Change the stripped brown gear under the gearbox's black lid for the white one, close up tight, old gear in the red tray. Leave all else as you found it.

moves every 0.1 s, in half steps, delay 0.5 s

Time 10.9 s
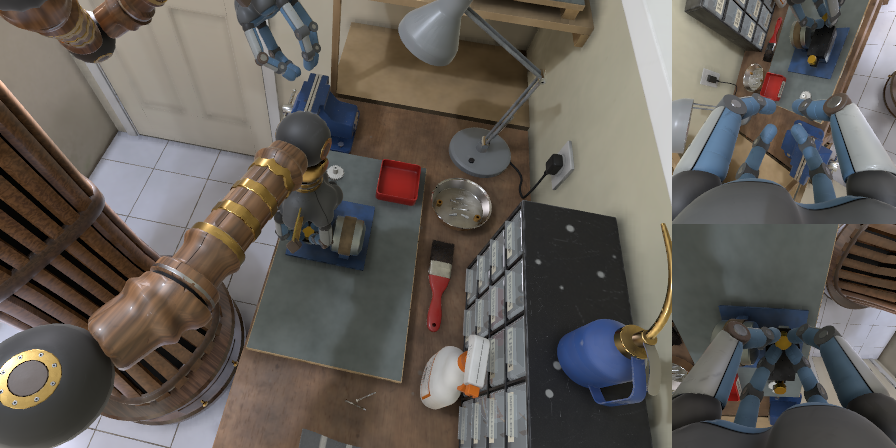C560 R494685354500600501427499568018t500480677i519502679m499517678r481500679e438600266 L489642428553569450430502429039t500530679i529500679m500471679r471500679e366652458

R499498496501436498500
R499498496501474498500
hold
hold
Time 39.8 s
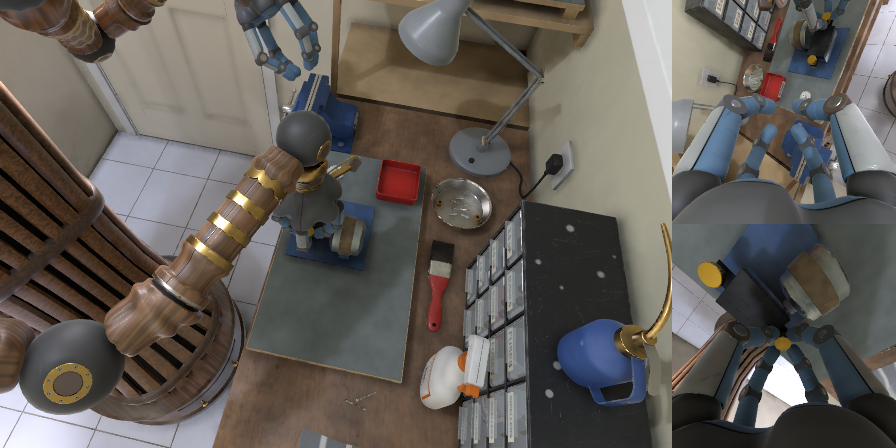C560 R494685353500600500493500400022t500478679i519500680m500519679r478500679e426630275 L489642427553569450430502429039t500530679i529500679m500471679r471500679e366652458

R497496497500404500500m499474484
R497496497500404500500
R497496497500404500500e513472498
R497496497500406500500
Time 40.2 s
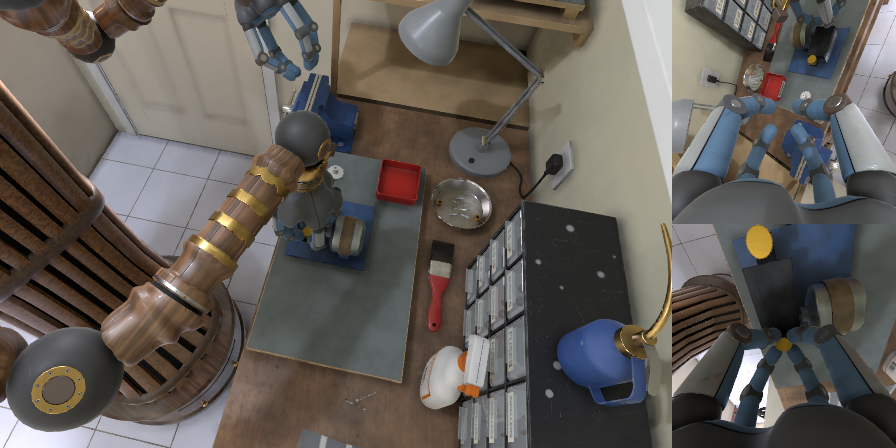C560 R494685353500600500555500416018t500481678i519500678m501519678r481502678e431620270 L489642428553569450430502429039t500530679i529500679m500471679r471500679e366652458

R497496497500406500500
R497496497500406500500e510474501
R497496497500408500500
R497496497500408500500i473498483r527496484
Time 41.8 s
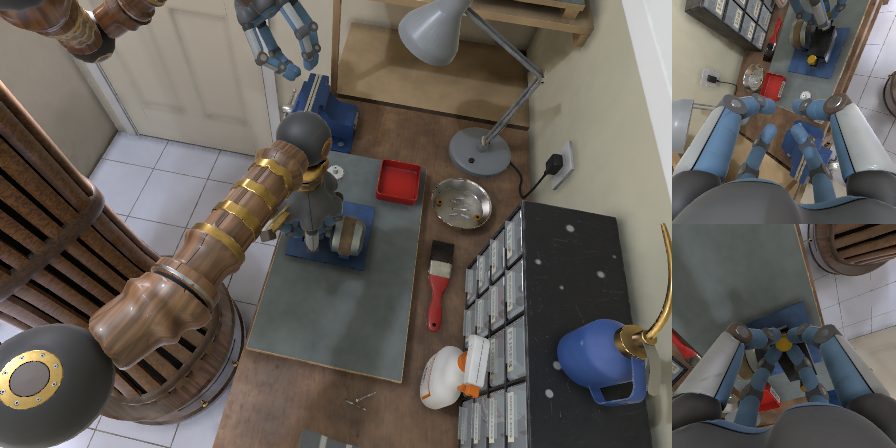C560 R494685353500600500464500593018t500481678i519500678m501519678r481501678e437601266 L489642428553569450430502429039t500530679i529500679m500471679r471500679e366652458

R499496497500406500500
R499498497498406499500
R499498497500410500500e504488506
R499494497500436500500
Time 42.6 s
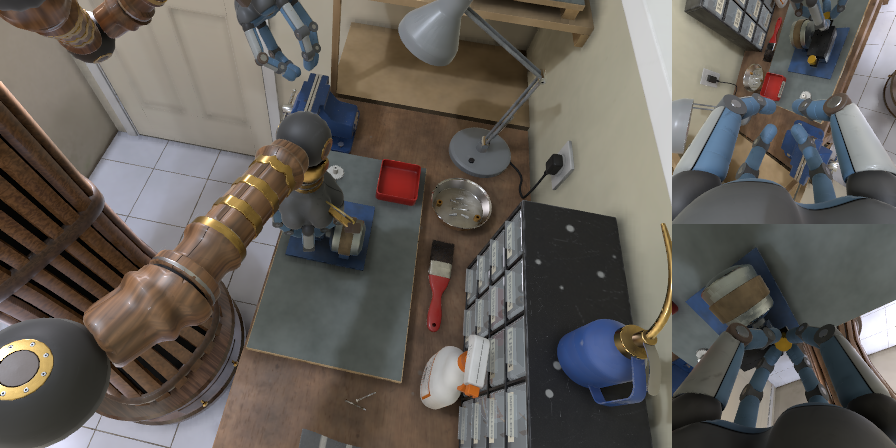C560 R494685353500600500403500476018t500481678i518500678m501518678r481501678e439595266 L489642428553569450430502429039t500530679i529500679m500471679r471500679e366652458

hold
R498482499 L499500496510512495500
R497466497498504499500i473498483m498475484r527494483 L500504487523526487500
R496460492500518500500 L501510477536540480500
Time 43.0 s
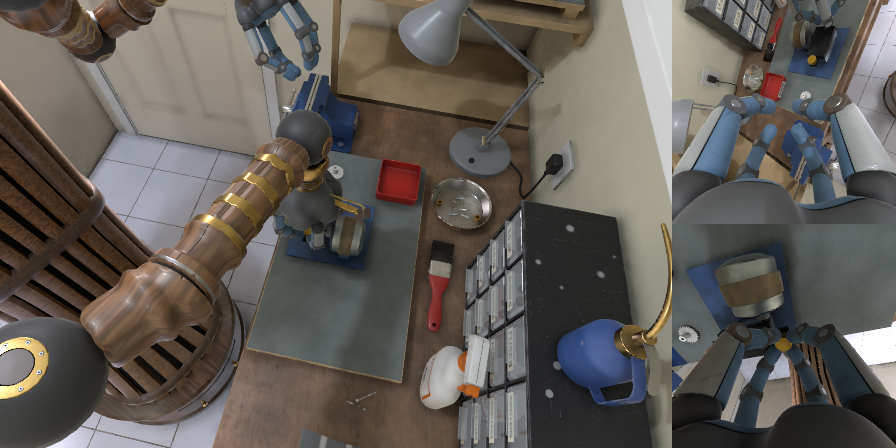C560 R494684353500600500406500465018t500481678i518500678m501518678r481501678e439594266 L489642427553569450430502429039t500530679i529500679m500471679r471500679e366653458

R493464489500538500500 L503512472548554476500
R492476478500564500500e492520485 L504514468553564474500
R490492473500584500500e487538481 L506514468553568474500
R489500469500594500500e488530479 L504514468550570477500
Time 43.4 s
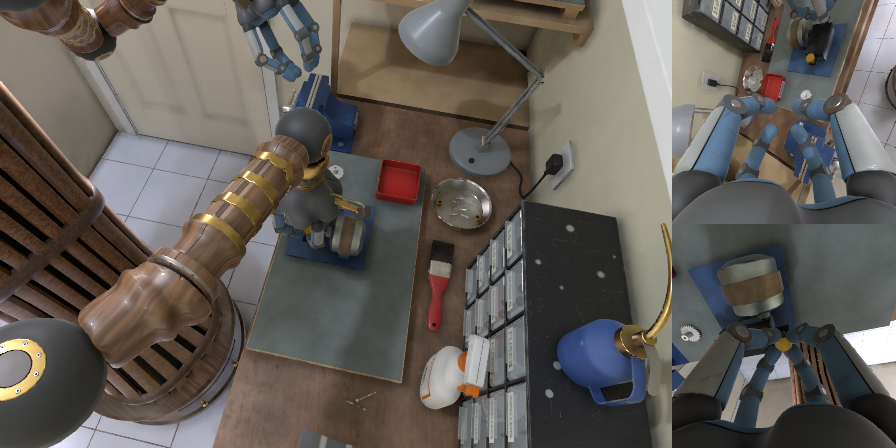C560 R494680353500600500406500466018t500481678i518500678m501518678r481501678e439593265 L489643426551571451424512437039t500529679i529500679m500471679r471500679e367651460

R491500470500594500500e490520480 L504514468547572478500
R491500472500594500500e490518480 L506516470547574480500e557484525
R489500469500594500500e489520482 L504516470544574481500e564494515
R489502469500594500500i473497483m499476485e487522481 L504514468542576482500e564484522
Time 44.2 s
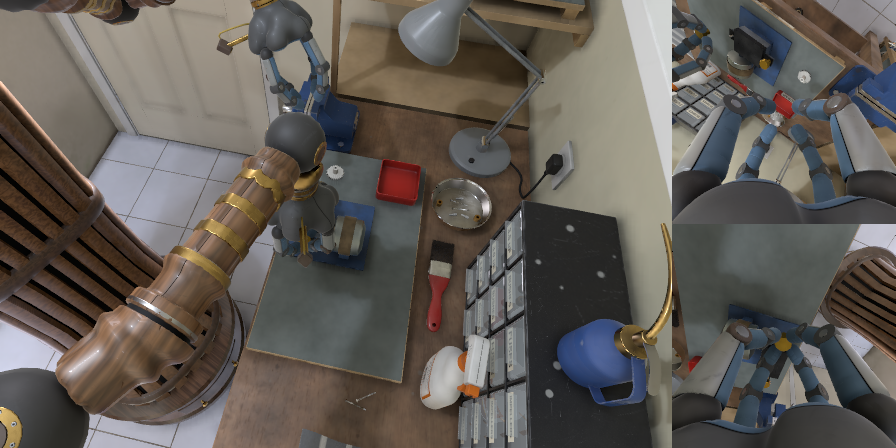C560 R492676342501600500435500576018t500480678i518500678m500518678r481500678e434600254 L492651413535587466431549553039t500529679i529500679m500471679r471500679e384639476

R489540469500598500500e477548488 L505518466534588488500e575478508
R491546470500598500500e473552491 L505516466533590490500e576488500
R492550468500598500500e471552492 L505516466530590493500e578478501
R491556476500576500500e475548498 L505518466527592494500e578462507
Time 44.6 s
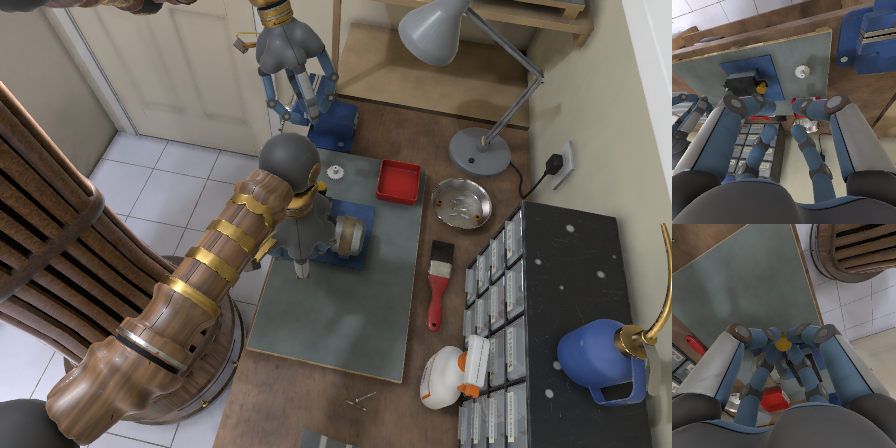C560 R490679335501600500503500600018t500480678i518500678m500518678r481500678e430607249 L494655406527593474485530594039t500529679i529500679m500471679r471500679e400635480

R494560487500540500500e482540504 L505518466525592496500e574482493
R495552496500514500500e489526509 L507516466522592497500e573482489
R496534499 L507516466520592498500e571478488
R496516501 L504516468519592500500e567488482
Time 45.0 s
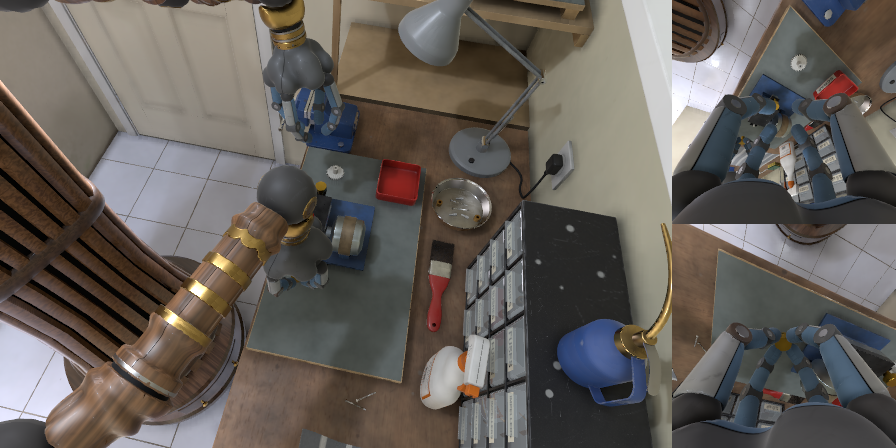C560 R489690328500600500572500570018t500480678i518500678m500518678r481500678e424619246 L496660399518597482552506585039t500529679i529500679m500471679r471500679e416630481

Rt500521487m498477486 L504516468516592501500e569478483
L505516466514590503500e565488475
R498500499 L504516468511588504500e559496469
L504514474509574505500e547498474
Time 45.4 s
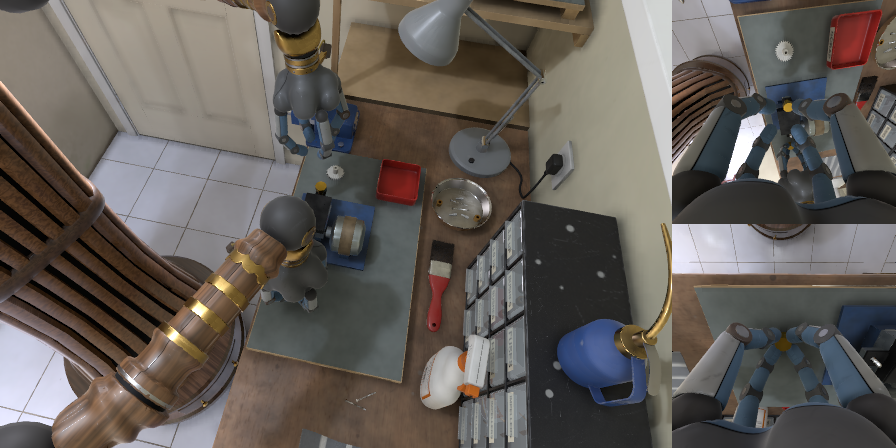C560 R489701326499600500583500555018t500480678i518500678m500518678r481500678e421625247 L498664392510599490596493529039t500529679i529500679m500471679r471500679e433625480

L502508482507552504500e532512473
L499504489503528503500e513522479
L497500497500510500500e503512491
Le499504497
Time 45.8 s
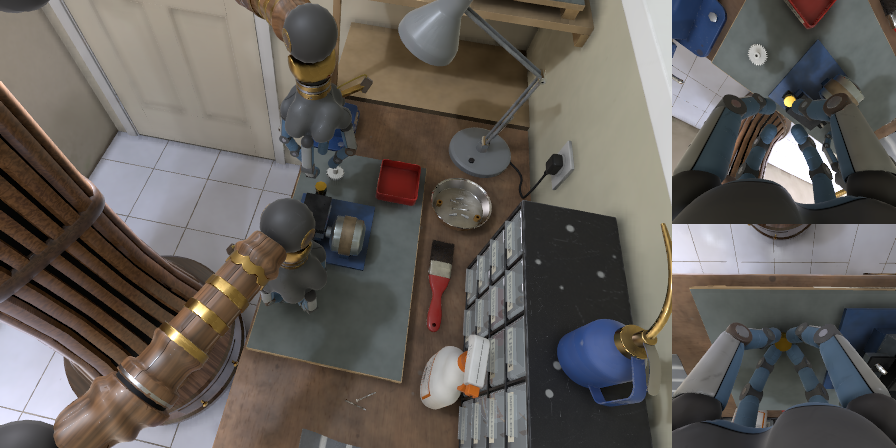C560 R488702326500600500583500555018t500481678i518500678m500518678r481500678e421626247 L499668385503600497591496459039t500529679i529500679m500471679r471500679e447622475

hold
L496498499500500500500
R496500499500502500500t500511494i486498492m499488493r514497492 L496508499500502500500
Rt500499500i499500500m500499500r501500500 L498524499500506500500
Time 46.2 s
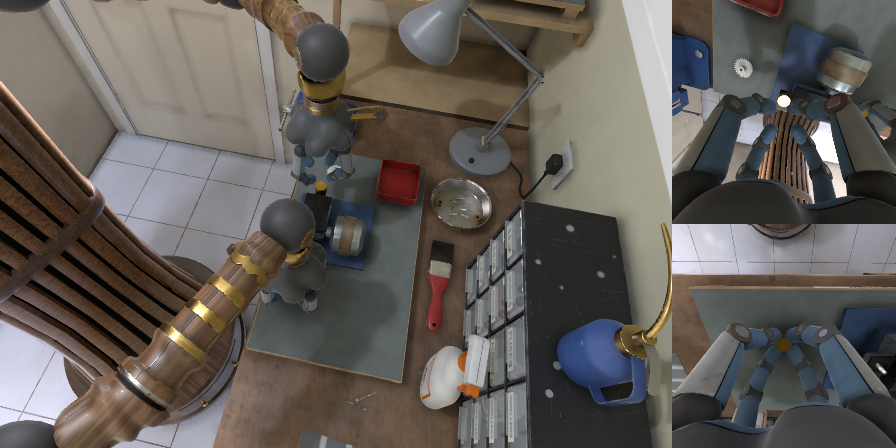C560 R488702326500600500583500555018t500481678i518500678m500518678r481500678e421626247 L500670383500600500577500437039t500529679i529500679m500471679r471500679e451624471

Ri501500500m500501500r499500500 L498540499500508500500
R498500499t500499500i501500500m500502500r499500500 L498552499501508498500
Rt500499499i502500499m500502499r498500499 L498552499501506498500
Rt500498499i502500499m500502499r498500499 L496538501
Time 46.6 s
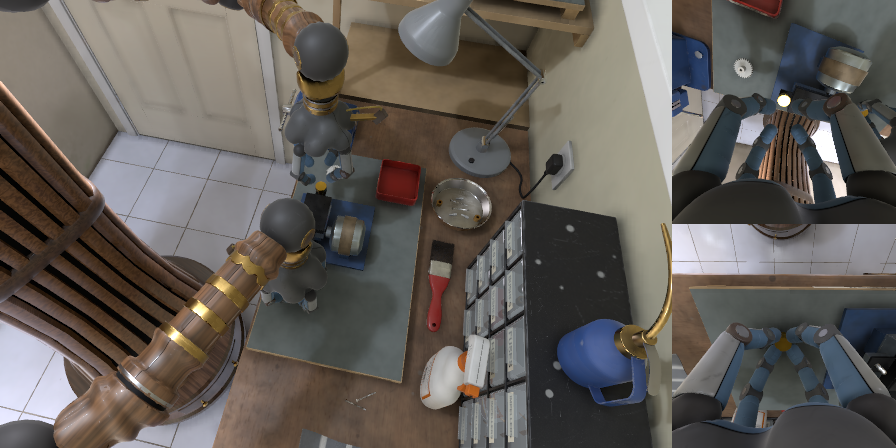C560 R488702326500600500584500555018t500480678i519500678m500518678r481500678e421626247 L500671383500600500577500436039t500529679i529500679m500471679r471500679e451625471

Rt500495500i506500500m500505500r495499500 L496520501
L498506499
Rm499504502 L496500499
L496498499
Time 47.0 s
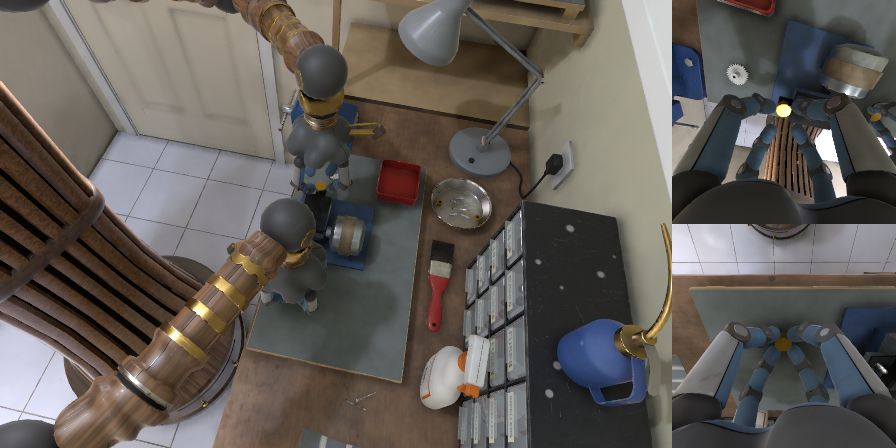C560 R489702326500600500584500555023t500478679i521500678m501521678r478501679e421626247 L500682382500600500573500432039t500529679i529500679m500471679r471500679e448627471

hold
hold
hold
L496496499
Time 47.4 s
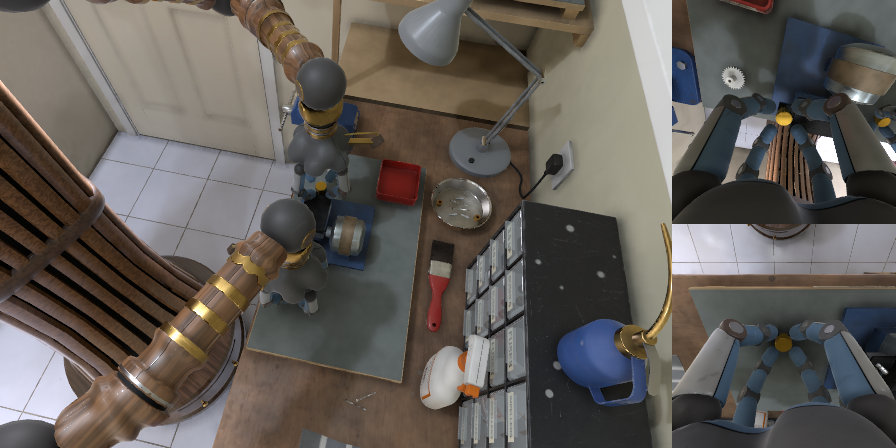C560 R488702326500600500584500555032t500473679i526500678m500525678r474500679e421626247 L500685383500600500573500432039t500529679i529500679m500471679r471500679e447628471

R496498499
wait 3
R498482499 L498500499t500495500i495500500m500505500r505500500
R498462499501502498500 L498502499500498500500
R496448499 Lt500494500i494500500m500506500r505500500
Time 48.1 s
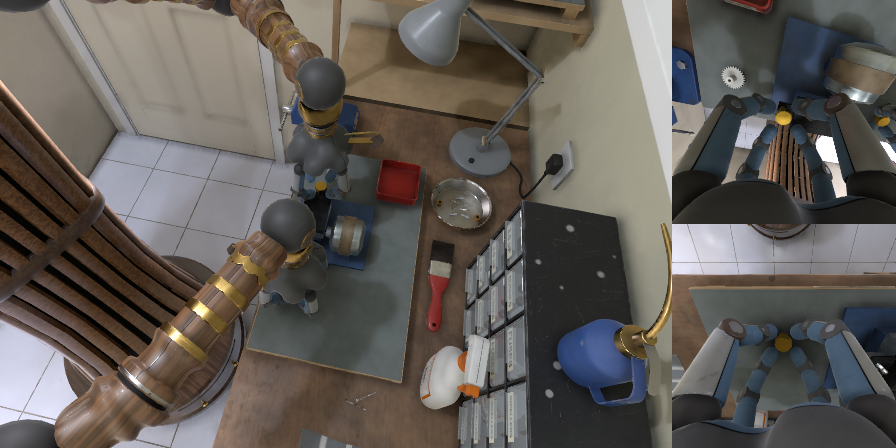C560 R488702326500600500584500555034t500473679i527500678m500526679r473500679e421626247 L500684382500600500573500432039t500529679i529500679m500471679r471500679e447628471

R492442497499508497500 Lt500495500i494500500m500506500r505500500
R489440494499532491500e499488483 Lt500495500i494500500m500506500r505500500
R483444488499556483500e487502477 L496498501500498500500t500495500i494500500m500506500r505500500
R479458482501572477500e472524476 L496498501500492500500t500499500i499500499m500506499r505500500e496512494
R475470481506580475500e465540480 L496500499500486500500m500501499r505500500
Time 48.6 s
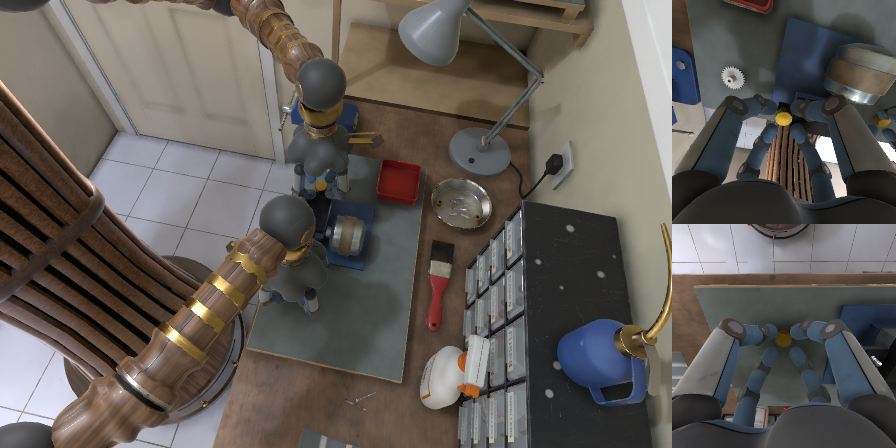C560 R489697326501600500584500554034t500473679i527500678m500526679r473500679e421624246 L500685382500600500574500432031t500525679i526500679m500475679r474500679e447628471

R472474482509582473500e460548487 L496500499500470500500t500494497i491500496m500507496r505500497
R476472484513582473500e458552494 L498500499500450500500t500487493i479499490m499518490r515500491
R476474484517582470500e452558499 L497500501500424500500t500480488i469499482m499528483r524501484
R474476483521580469500e449564506 L497498501502402501500t500478488i467499480m500530481r527501483
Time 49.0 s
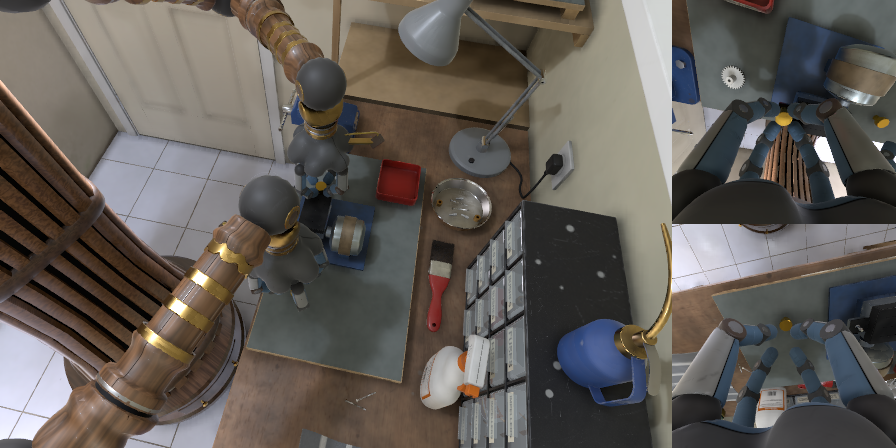C560 R487684324510599498596491526034t500473679i527500678m500526679r473500679e418625240 L500685383500600500575500433022t500521680i521500680m500480680r479500679e446630471

R474476483525578470500e445568513 L496498499502394501500i469499480r527501482
R477476482527576469500e443566519 L496498499501394498500t500479488i470500481m502529481r527500482
R478476484527568469500e442560523 L496498501501400498500e477552454
R477480486526560473500e446556524 L496498501502404501500e494524475
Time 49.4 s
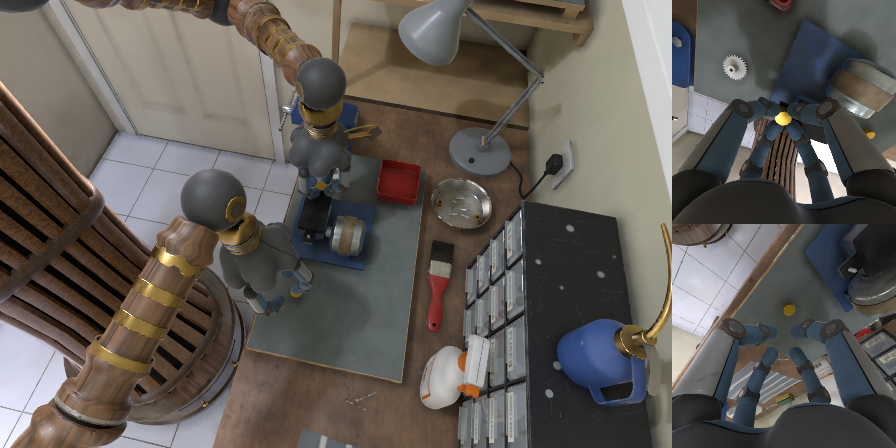C560 R482678320529596495588472463034t500473679i527500678m500526679r473500679e407637237 L500685382500600499591500459019t500520679i520501679m499481679r482500679e442637467

R483486488522546478500e457542521 L496498501502406501500e504504493
R487490494516530484500 L496498501500408500500e504498499
R491492497510518491500 L496498501500408500500m503529481e504498499
L496498501500408500500e504498499
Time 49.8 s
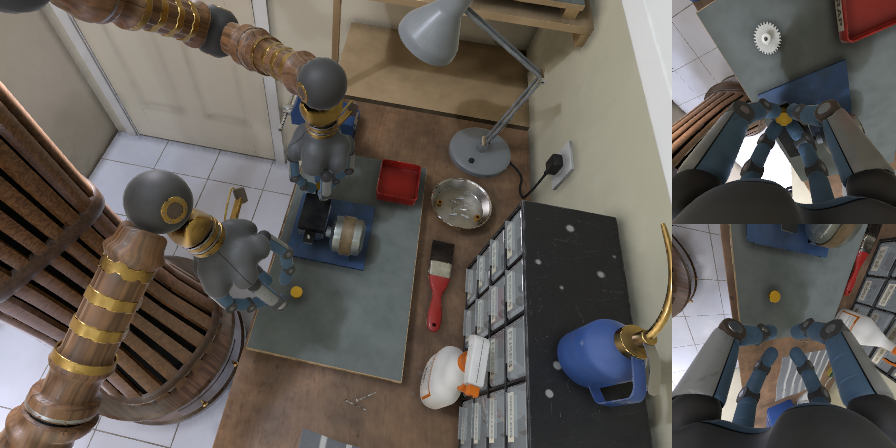C560 R478672316546588492543469415034t500473679i527500678m500526679r473500679e394652241 L500685382500600499593500538018t500519679i519500679m499482679r482500678e436652456

L494498500500408500500e504498499
R498500499498500499500 L494498500500408500500e504498501
L494498500500408500500e504498499
L494498498500408500500m504529481e503498499
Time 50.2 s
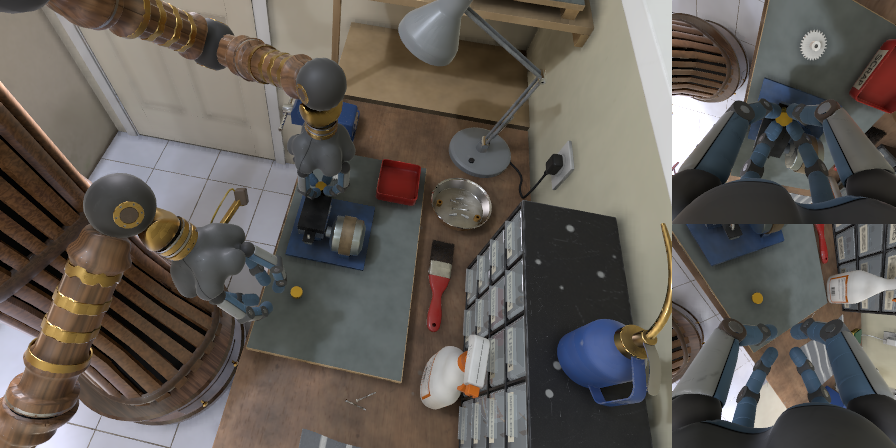C560 R476669314556582489511480403034t500473679i527500678m500526679r473500679e386659244 L500685383500600500544500590018t500519679i519500679m499481679r482500678e436652455

L494498498500408500500e503498499
L494498498500408500500e502498501
L494498498500408500500e504498501
R496498499 L494498498500408500500e503498503
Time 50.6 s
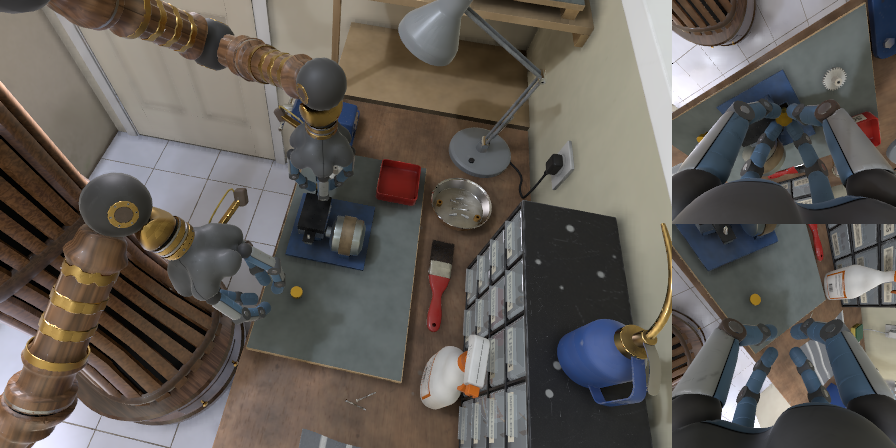C560 R476669314556582488509480402034t500473679i527500678m500526679r473500679e386660244 L500685383500600500473500596018t500519679i519500679m499481679r482500678e436652455

L494498498500408500500e502500501
L494498498500406500500e502500501
L494498498500406500500m505530481r527501482e502500501
L494498498500408500500e502498501
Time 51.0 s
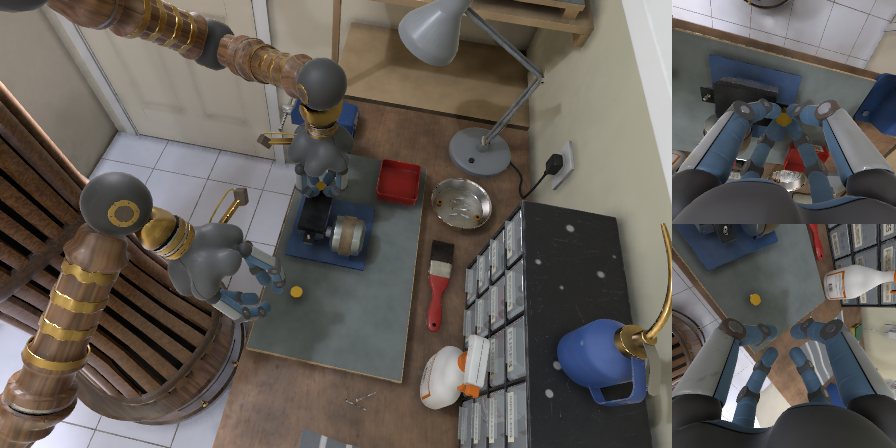C560 R476669314556582488509480402034t500473679i527500678m500526679r473500679e386659244 L500685383500600500416500555018t500519679i519500679m499481679r482500678e436652455

L494498498500408500500e502498501
L494498498501408498500e502498501
L496498499501408498500e504498501
L496500499500408500500e504498501
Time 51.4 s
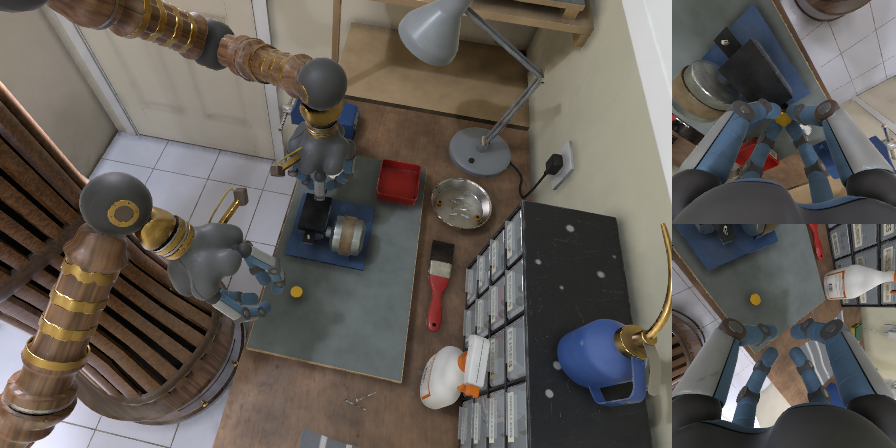C560 R476669314556582488509480402034t500473679i527500678m500526679r473500679e386659244 L500685383500600500401500485018t500519679i519500679m499481679r482499678e436652455

L496498499500414500500e504498501
L496498499500448500500
L496500499500484500500e502500501
hold
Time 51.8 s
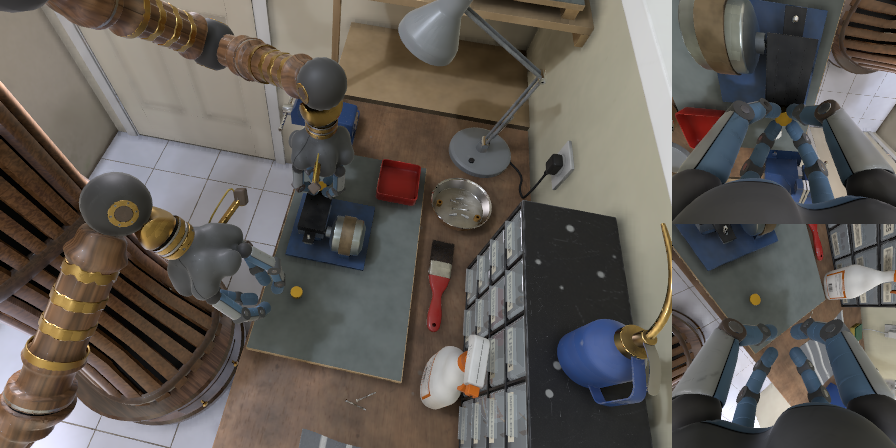C560 R476669314556582488509480402034t500473679i527500678m500526679r473500679e386659244 L500685383500600500436500423018t500519679i520500679m500481679r482499678e436652455

hold
Ri501500501m500501500r499500500
Rt500488504i517500506m500512503r483500506
Rt500461508i558500508m500539507r444500508
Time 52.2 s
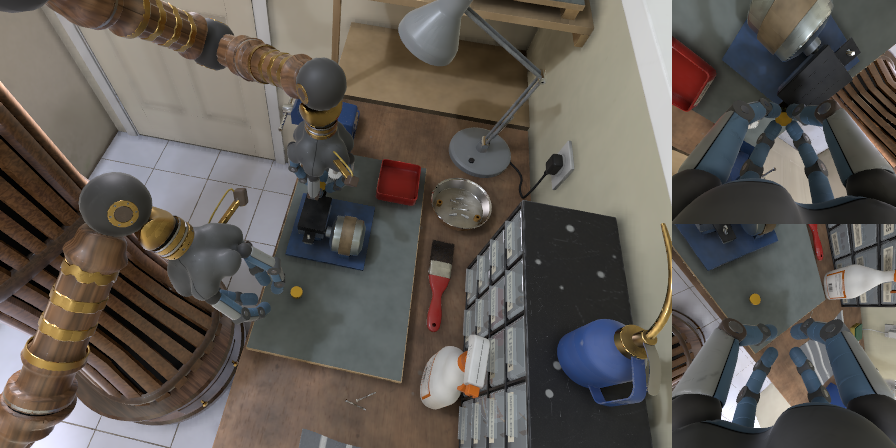C560 R476669314556582488509480402034t500473679i527500678m500526679r473500679e386659244 L500685383500600500481500402018t500519679i520500679m500481679r482499678e436652455

Rt500438505i585500497m500565504r404500492
Rt500436497i597500475m500570497r406500478
Rt500455492m500549492
Rt500476493
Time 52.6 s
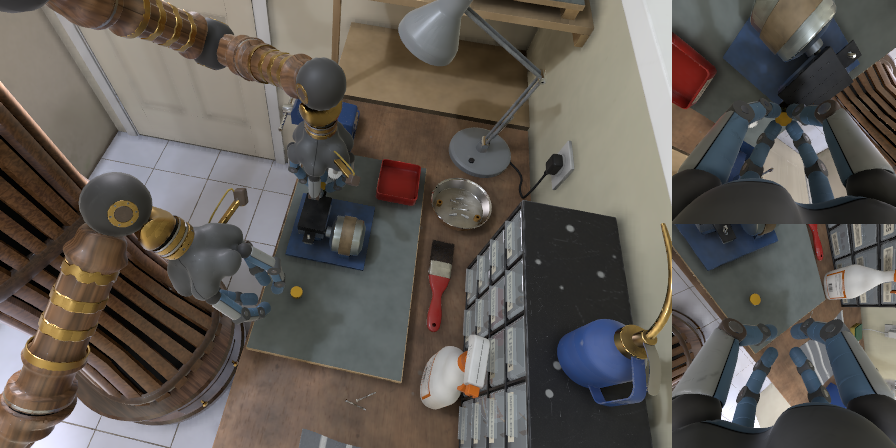C560 R476669314556582488509480402038t500471680i530500680m500529680r470500680e386659244 L500685383500600500481500402018t500519679i520500679m500481679r482499678e436652455

Ri515500489r486500489
Rt500497499r491500492
hold
Rt500509500m500496500 Lt500485492i478500488m504521488r519502489
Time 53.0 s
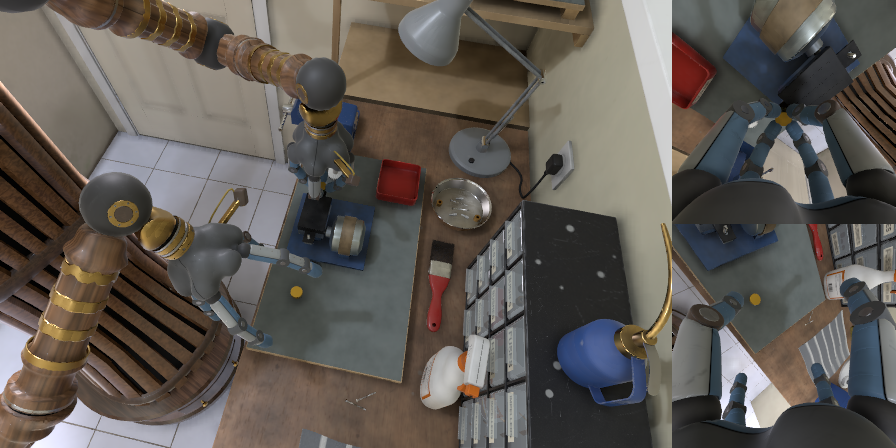C560 R476669314556582488509480402182t500399682i631500669m500601682r369500669e386659244 L500685383500600500481500402018t500519679i520500679m500481679r482499678e436652456

Rt500515500m500490500 Lt500496498i493500497m501507497r506500497e508490509
R496498499500502500500m500488500 L496500499500504500500t500501500i501500500m500499500r499500500e510482514
Rt500508500m500488500 L496500499500510500500t500501500m500499500r499500500e510484514
Rt500505500m500488500 L496500499500520500500t500502499i501500499m500499499r498500499e511484512
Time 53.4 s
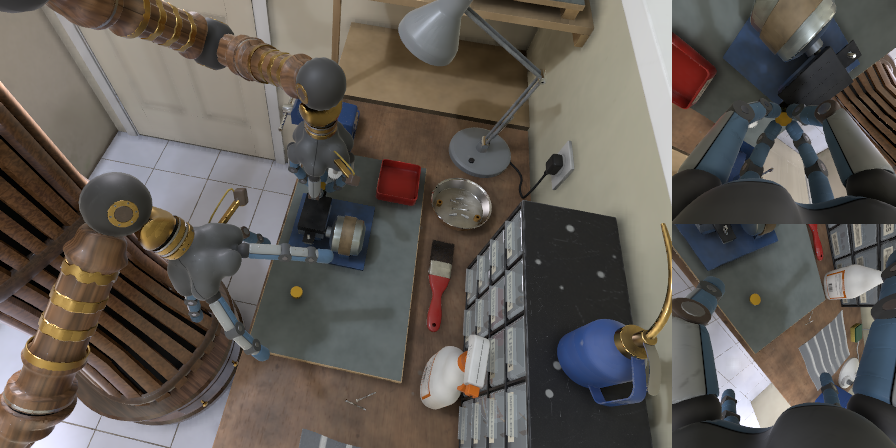C560 R476669314556582488509480402195t500390679i646500658m500609679r356500658e386659244 L500685383500600500481500402018t500519679i520500679m500481679r482499678e436652456

Rt500504500m500488500 L498500499500536500500t500502499i501500499m500498499r498500499
R498498499t500505500m500488500 L498498499500554500500t500506500i504500499m500495499r495500500
Rt500506500m500488500 L496498499500578500500r494500501
Rt500508500m500488500 L498498499500598500500i503500500m501497500r496500501e532432542
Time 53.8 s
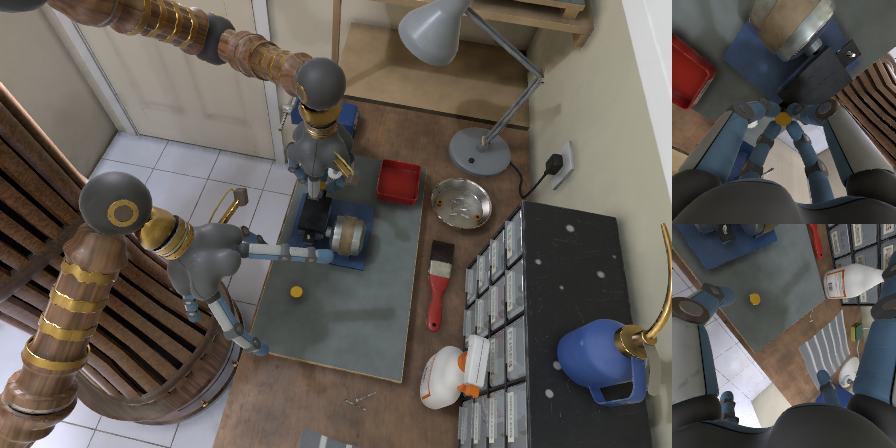C560 R475669314556582488508480402172t500405679i646500658m500596679r354500657e386659245 L500685383500600500478500403022t500520679i522500680m500479680r480499679e437649458

Rt500508500m500488500 L497498501499604502500i501500500
Rt500508500m500488500 L497498501499602502500i500501500
Rt500508500m500495500 L496498499498602499500e528434530
Rt500508500m500495500 L496498499498602499500r500501500
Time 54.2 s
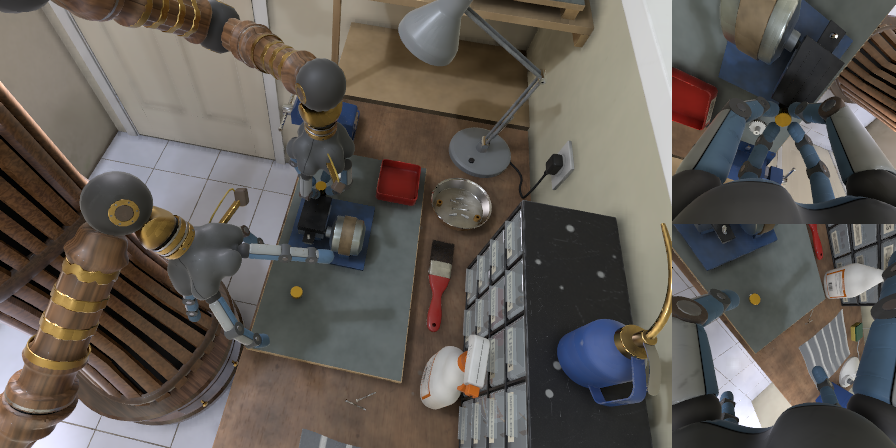C560 R476669314556582488508480402151t500411679i646500658m500582679r354500657e386659245 L500685382500600501440501420030t500525678i525500679m499475679r476499678e441642463

Rt500508500m500496500 L496498501500598500500
Rt500509500 L498498499499594502500t500499500e516468510
Rt500501500m500496500r500500501 L498498499499592502500e506492500
Rt500508499i497500503m500485498r502500502 L498498499500592500500e503500499
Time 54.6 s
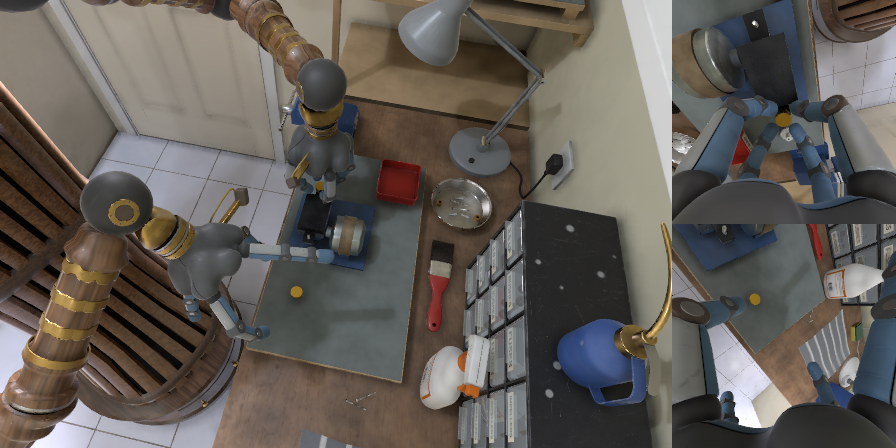C560 R476669314556582488508480402127t500422679i646500658m500569679r354500657e386659245 L500685382500600500401500488032t500526679i525500679m500474679r474499679e448626472

Rt500504500i500501500m500499500r500500501 L496498501501592498500e501500498
Rt500509499i499500501m500492499r502500502 L496498501500592500500e501502498
Rt500501501i501500499m500507501r496500496 L496498499500592500500e503502497
Rt500499500i501500499r497500497 L498498499500592500500e503502497
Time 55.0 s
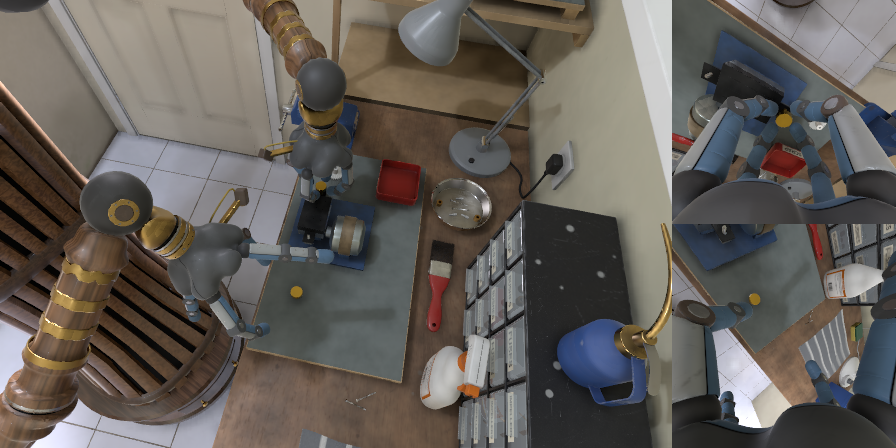C560 R476669314556582488508480402115t500431679i646500658m500565679r354500657e386659245 L500685383500600500419500559032t500526679i525500679m500474679r474500679e451618474

L498498499500592500500e503500497
Rt500499500i502500498r496500497 L496498499500592500500e503500499
L496498499501592498500e500502500
Rr497500497 L498498499501594498500e501502498
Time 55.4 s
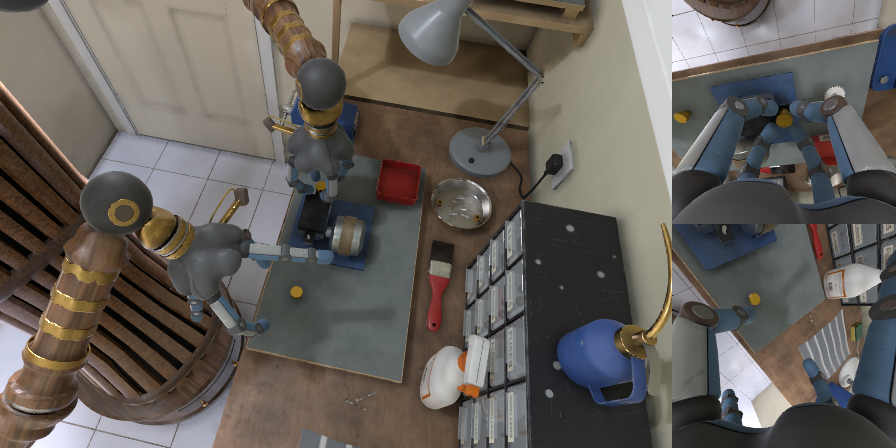C560 R476669314556582488508480402101t500438678i645500658m500558678r356500660e386659245 L500685383500600500478500598031t500525679i525500679m500474679r474500679e451618475

Rr499500499 L497498501500594500500e501502498
L496498501500592500500e501502498
L496498499500592500500e503502499
L498498499500592500500e503500497
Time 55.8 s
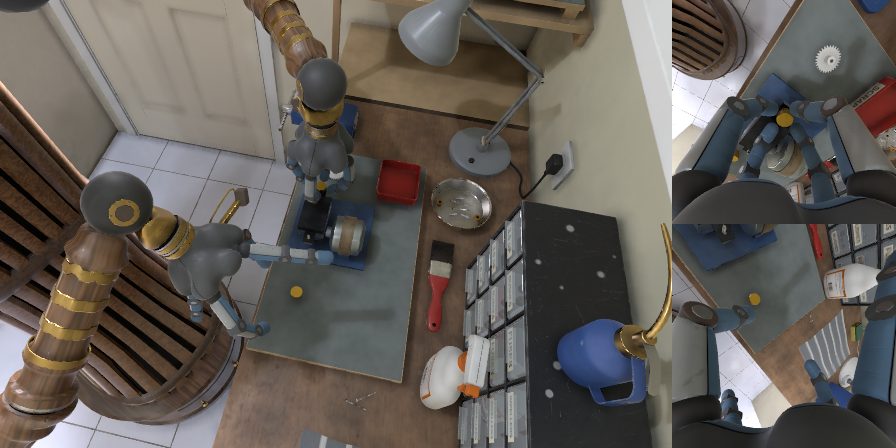C560 R476669314556582488508480402109t500435679i644500659m500564679r355500658e386659245 L500685382500600500548500588031t500525679i525500679m500474679r474500679e451618475

L498498499500592500500e500502500
L496498499501592498500e501502498
L496498499501592498500e501502498
L498498499500592500500e503500499
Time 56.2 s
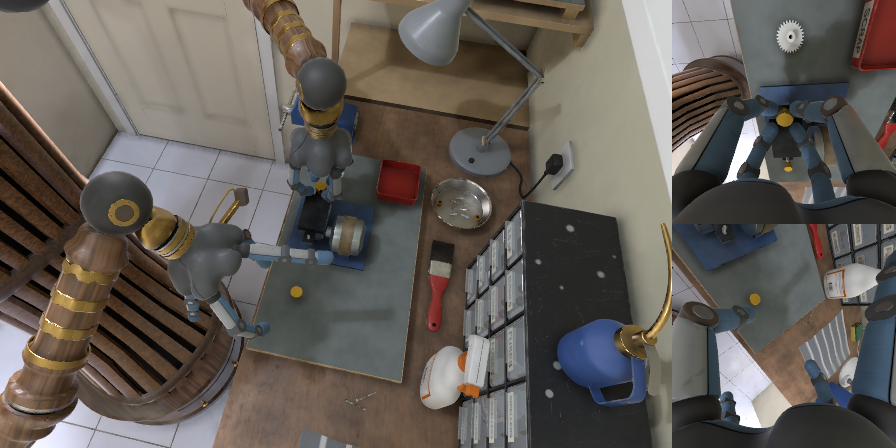C560 R476669314556582488508480402109t500435679i644500659m500564679r354500657e386659245 L500685383500600500594500534031t500525679i525500679m500474679r474500679e451618475

L498498499500580500500e503500499
L496498499500546500500
L496498499
hold
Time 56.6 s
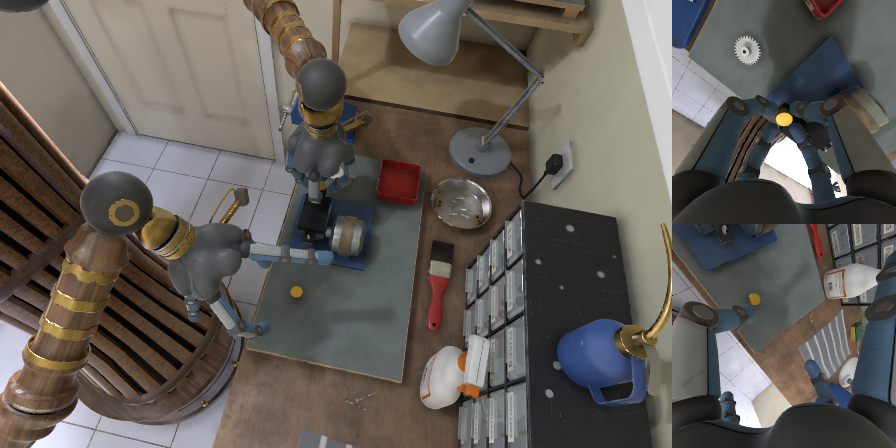C560 R476669314556582488508480402109t500435679i644500659m500564679r354500657e386659245 L500685383500600500593500464031t500525679i525500679m500474679r475501679e451618474

hold
hold
hold
hold
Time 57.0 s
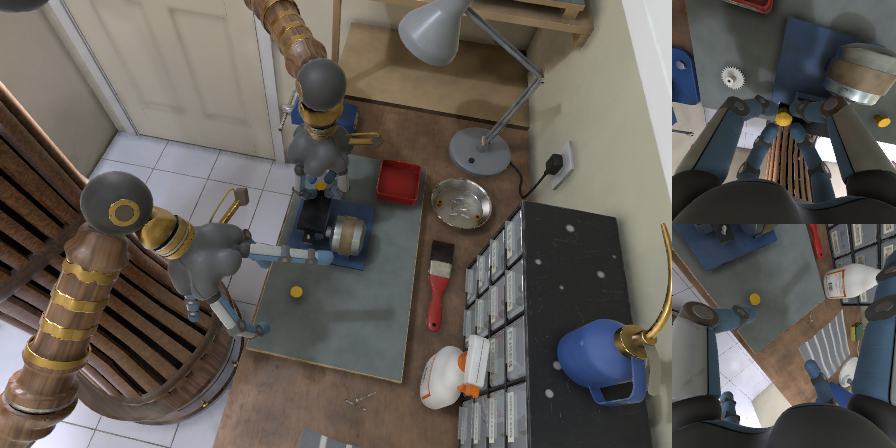C560 R476669314556582488508480402109t500435679i644500659m500564679r354500657e386659245 L500685383500600500572500431031t500525679i525500679m500474679r475500679e452617475

R496498499
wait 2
L496498501t500499500i499500500m500501500e493518496
Lt500495500i495500500m500505500r504500500e486532491
L498498499500498500500e489530490
Lt500495500i495500500m500505500r505500500e492524491
L496500501500494500500t500501500i499500500m500505500r505499500
L496500501500486500500m500505500r505499500
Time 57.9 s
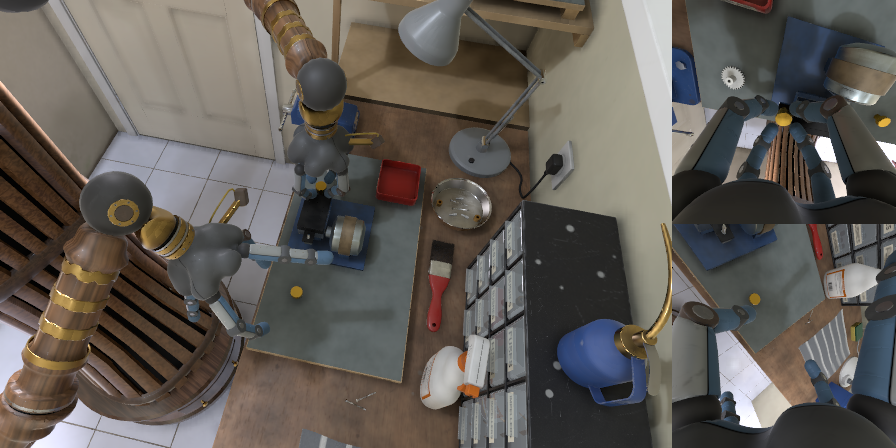C560 R476669313556582488508480402109t500435679i644500659m500564679r354500657e386659244 L500685383500600500573500432031t500525679i525500679m500474679r475500679e451619474

L496500501501468498500m499500500r505500500
L498498499501450498500t500494498i492500497m499506497r505500497
L498500499500426500500t500485493i481500490m499516490r515501490e483548475
L498500499502406501500t500479488i471499482m500526483r525502483
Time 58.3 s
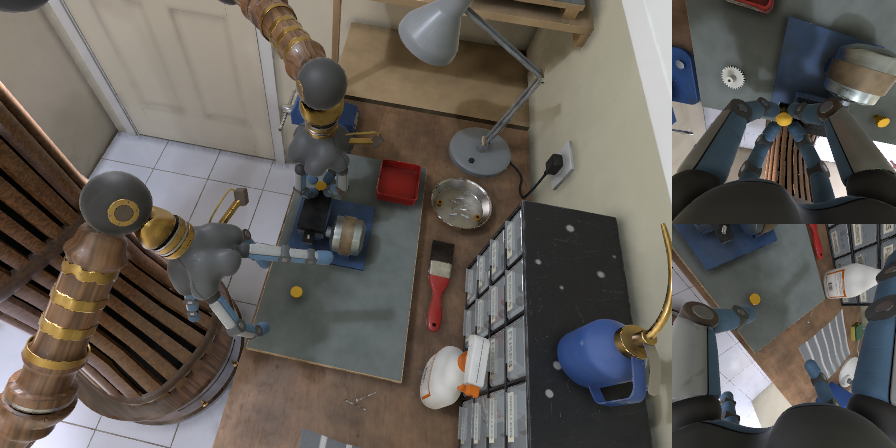C560 R476669314556582488508480402109t500435679i644500659m500564679r354500657e386659244 L500685383500600500574500433022t500521679i522500679m500479679r479500679e448624473

L498498499502406501500t500479488i471500481m501527482r527502482e485544476
L497498501500414500500i472500482
L496498501501414498500m502526483
L496496501503404499500t500481489i473501483r527503483
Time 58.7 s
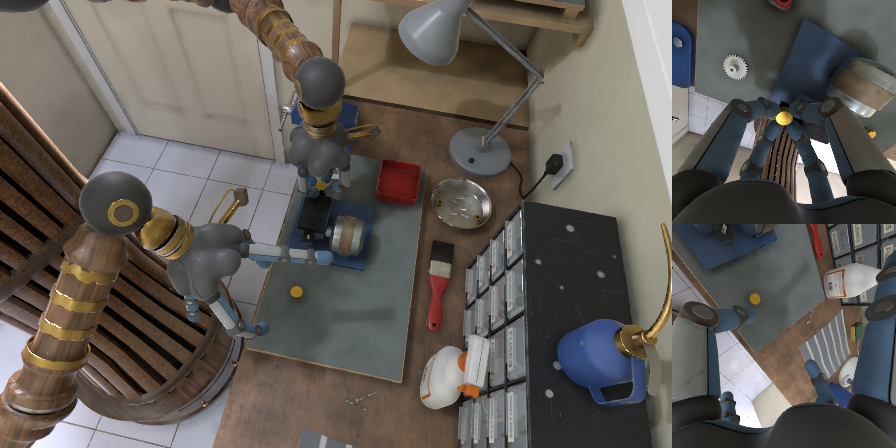C560 R475669314556582488508480402109t500435679i644500659m500564679r354500657e386659245 L500685383500600500591500458021t500522679i521500679m500481679r481499679e445631470

L496498501502398501500e474566445
L496498501500402500500e481550456
L496498501500406500500e496518482
R496498501 L496498501500408500500e503502497
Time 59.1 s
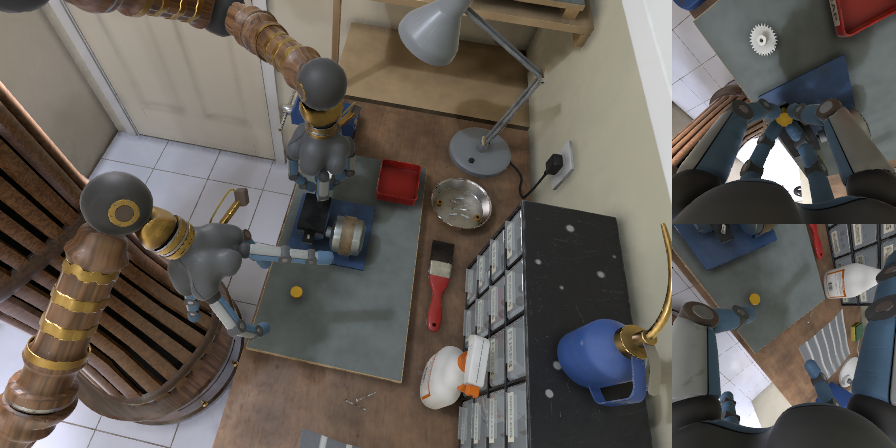C560 R476669313556582488508480402109t500435679i644500659m500564679r354500657e386659244 L500685383500600499596500527018t500520678i519499678m499482678r481499678e440642464

L495498503500408500500e504498499
L495498503500408500500m504526483e504498499
L496498501502408501500e506496502
L494498500500406500500e504496499
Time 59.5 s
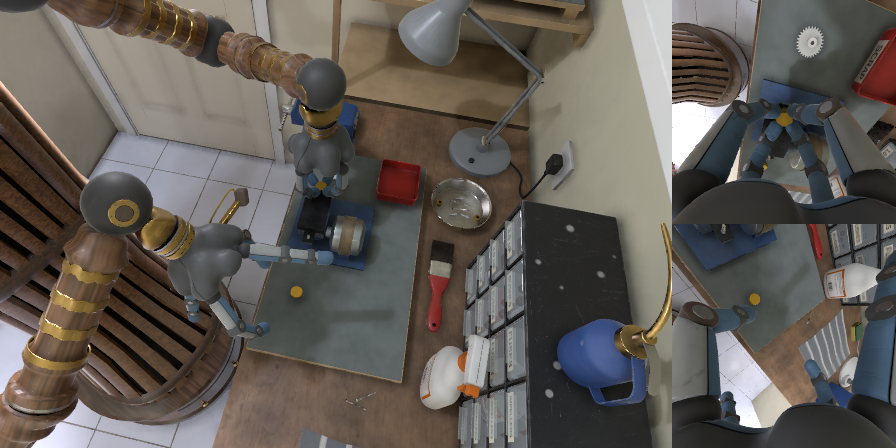C560 R476669313556582488508480402109t500435679i644500659m500564679r354500657e386659245 L500685382500600500551500586018t500520678i519500678m499482678r481499678e436652456

L493498502500406500500e502498501
L494498500499408502500i473502483r527504482e504498499
L494498500499408502500e504498499
L494498500500408500500e502498501
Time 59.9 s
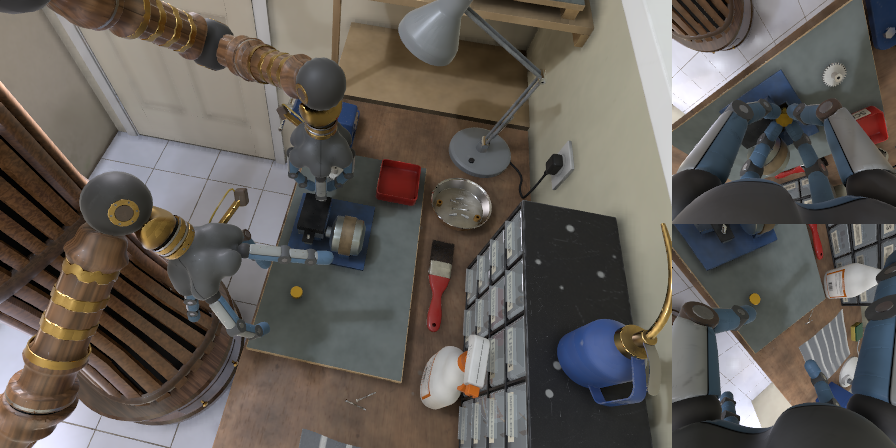C560 R476669313556582488508480402109t500435679i644500659m500564679r354500657e386659245 L500685382501600500481500598018t500520678i519499678m499482678r482499678e436652455

L494498500500408500500e502498501
L494498500500408500500e502500501
L494498500500408500500e504500501
L494498498500408500500t500481489r526505483e504498501
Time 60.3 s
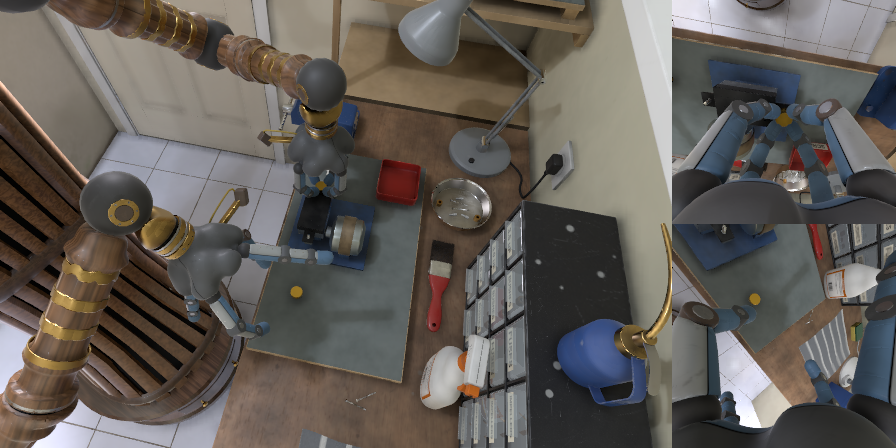C560 R476669314556582488508480402109t500435679i644500659m500564679r354500657e386659245 L501685383500600500420500560018t500519678i519499678m500482678r482499678e436652455

L494498498500408500500e502498501
L494498498500408500500e502498501
L494498498500408500500e504498501
L494498498500408500500e504498501
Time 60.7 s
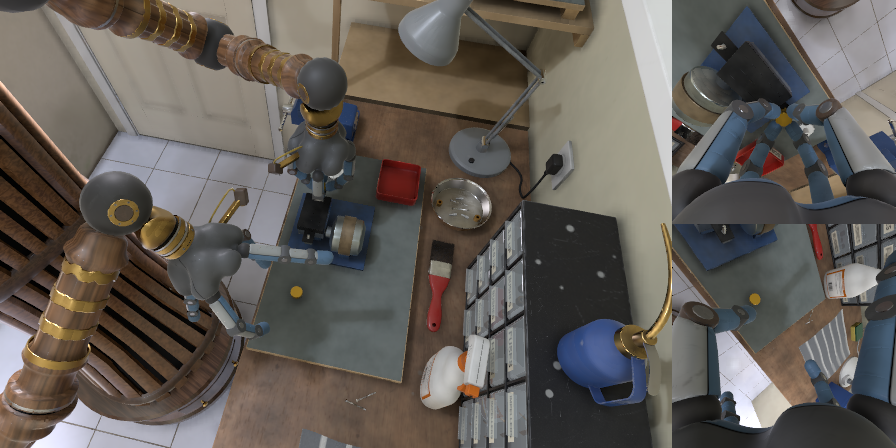C560 R476669314556582488508480402109t500435679i644500659m500564679r354500657e386659245 L500685383500600500400500492018t500519678i520499678m500482678r482499678e436652455

L494498498500408500500e502498501
L494498498500432500500e502498501
L494498498500472500500
Lr526506483
